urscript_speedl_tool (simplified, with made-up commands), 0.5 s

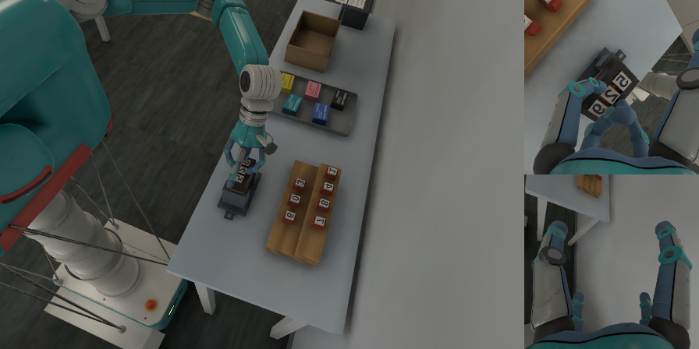R -131 380 -182, 66 60 45, 60 -7 -79, 126, tips 0 -73 123, 72 0 123, 0 72 123, -72 0 123. L 20 654 412, -11 91 -40, -29 -42 -86, 67, tips 0 98 106, 18 0 122, 0 17 79, -19 0 122. Base. Camera 770, 9 85 51, 99 -10 0

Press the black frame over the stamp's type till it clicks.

right: speedl(in_tool([0.000, 0.001, 0.001, 0.00, 0.00, 0.00]), a=5)
right: rq_move(0)
right: set_thumb([0.000, 0.000, 0.000])
right: set_index([0.000, 0.000, 0.000])
right: set_middle([0.000, 0.000, 0.000])
right: set_ring([0.000, 0.000, 0.000])
left: speedl(in_tool([0.002, 0.021, -0.052, 0.00, 0.00, 0.00]), a=5)
left: rq_move(106)
left: set_thumb([0.000, -0.066, 0.035])
left: set_index([0.096, 0.000, -0.011])
left: set_middle([0.000, -0.090, 0.084])
left: set_ring([-0.098, 0.000, -0.012])
set_base([0.000, 0.000, 0.000])
